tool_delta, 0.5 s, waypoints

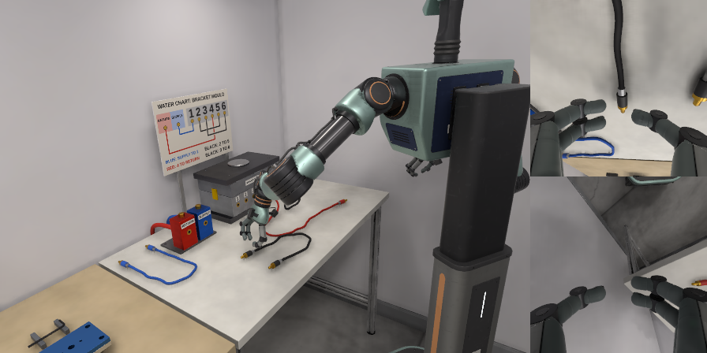R 626 546 1451, -10 93 36, -94 3 -35, 30, tips 0 -24 129, 12 23 130, -12 23 131. L -93 642 1107, -34 94 -11, 55 10 -83, 30, tips 0 24 130, 12 -23 131, -12 -23 130. Base. Camera 689, -2 34 94, 100 6 0

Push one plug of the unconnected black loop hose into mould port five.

R500500500500500500501t500500500i500500500m500500500 L504505544500500499494t500496499i500502500m500502500 B500500500
